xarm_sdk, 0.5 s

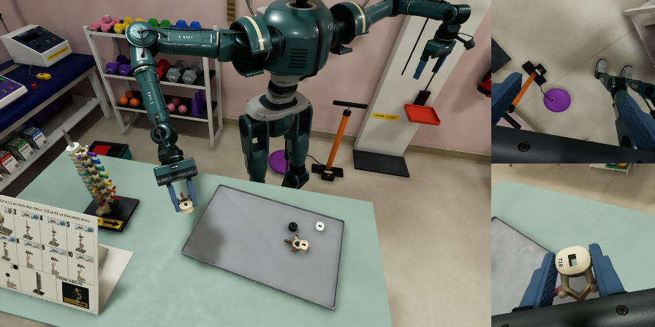R 356 -577 233, 81 -7 -58, -9 -100 0, 37. L 293 469 366, 1 0 -100, 0 -100 0, 110. Base. Camera 820 -666 840, -61 36 -70, 49 87 2
right.set_servo_cartesian([355.8, -576.7, 232.9, -180.0, -54.7, -5.2])
right.set_gripper_position(282)
left.set_servo_cartesian([293.5, 469.1, 365.9, 179.9, -0.5, 0.3])
left.set_gripper_position(850)
base.move(0.0, 0.0, 0.0)

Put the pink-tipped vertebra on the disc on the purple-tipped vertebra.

right.set_servo_cartesian([298.7, -643.1, 319.6, -179.8, -55.8, -37.8])
right.set_gripper_position(236)
left.set_servo_cartesian([293.6, 469.2, 365.9, 179.9, -0.5, 0.3])
base.move(-0.2, 0.1, 0.0)
